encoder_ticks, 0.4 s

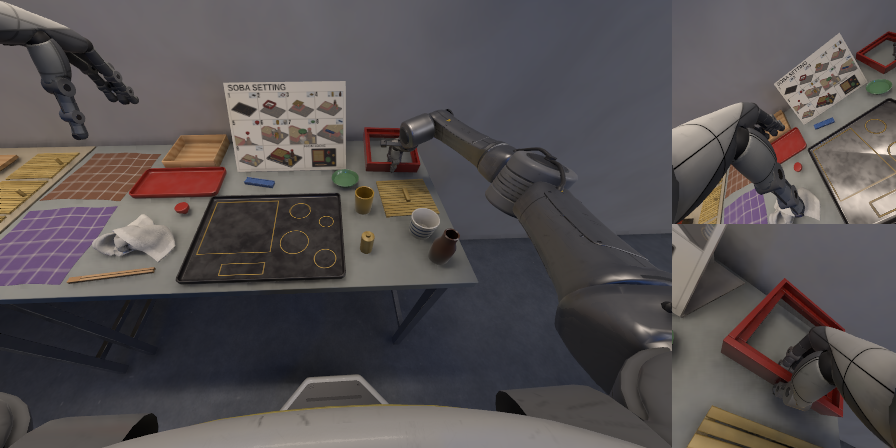R joints 67 37 -57 40 -119 49 -157, 861 -256 841, 0 0 -100, 100 -8 0, 4, tips 16 37 133, 25 57 134, 7 57 134, -11 62 130. L joints 55 83 -14 129 84 -98 56, 540 354 1213, 0 0 -100, -100 0 0, 104, tips 9 10 133, 25 -112 135, 6 -113 135, -11 -113 131. Torso joints 696. Base. Head -3 50. Camera 133 -3 1390, 64 -3 -77, -5 -100 0
2815,2467,1394,2499,695,2607,266,4,16,37,133,25,57,134,7,57,134,-11,62,130,2671,2987,1890,3519,2999,932,2686,104,9,10,133,25,-112,135,6,-113,135,-11,-113,131,696,0,0,2048,2015,2617

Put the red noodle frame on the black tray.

2814,2475,1392,2515,691,2609,277,0,20,75,113,20,35,122,5,46,128,-11,59,129,2671,2987,1890,3520,2999,932,2687,104,9,10,133,25,-112,135,6,-113,135,-11,-113,131,696,0,0,2048,2016,2617
